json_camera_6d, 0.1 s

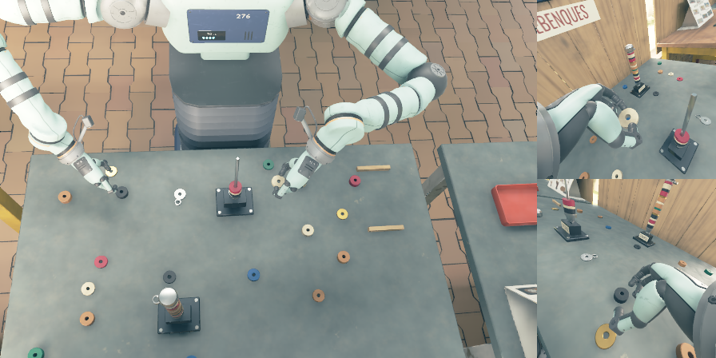R -406 -1 1177, 34 21 92, 43 83 -35, 28, tips 13 11 90, 13 68 92, 5 37 62. L 20 8 995, -53 24 81, 29 -85 44, 16, tips 14 -19 91, 15 -58 92, 5 -38 54. Base. Camera 1142, 10 -43 -90
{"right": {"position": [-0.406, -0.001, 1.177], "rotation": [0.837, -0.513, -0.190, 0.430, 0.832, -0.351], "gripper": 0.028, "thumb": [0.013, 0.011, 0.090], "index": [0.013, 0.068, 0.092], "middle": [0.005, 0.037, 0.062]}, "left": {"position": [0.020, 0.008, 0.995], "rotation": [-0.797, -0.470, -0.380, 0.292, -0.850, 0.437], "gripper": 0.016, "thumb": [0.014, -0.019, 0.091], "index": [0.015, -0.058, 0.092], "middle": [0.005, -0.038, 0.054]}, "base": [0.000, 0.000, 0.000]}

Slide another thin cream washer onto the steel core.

{"right": {"position": [-0.406, -0.001, 1.177], "rotation": [0.837, -0.513, -0.189, 0.431, 0.832, -0.350], "gripper": 0.028, "thumb": [0.013, 0.011, 0.090], "index": [0.013, 0.067, 0.092], "middle": [0.005, 0.036, 0.061]}, "left": {"position": [-0.017, -0.021, 0.984], "rotation": [-0.774, -0.527, -0.350, 0.366, -0.824, 0.432], "gripper": 0.001, "thumb": [0.013, -0.021, 0.089], "index": [0.015, -0.052, 0.090], "middle": [0.005, -0.038, 0.054]}, "base": [0.000, 0.000, 0.000]}
